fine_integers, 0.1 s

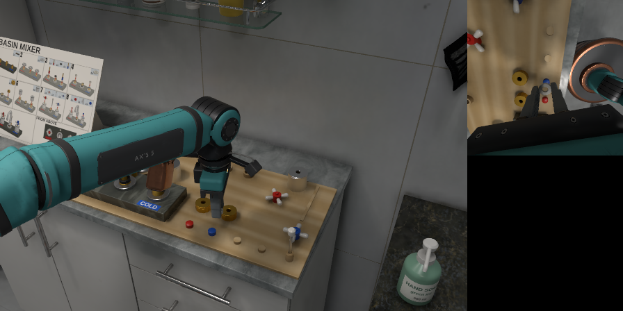R 450 -234 92, 0 -1 -100, -100 -5 0, 23. Base. Camera -285 -425 779, 80 17 -58, 20 -98 -1
44984,-23377,9216,22741,-21567,15,2322,0,0,0

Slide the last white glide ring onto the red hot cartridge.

47062,-17723,11916,23169,-21218,63,122,-9,-24,0
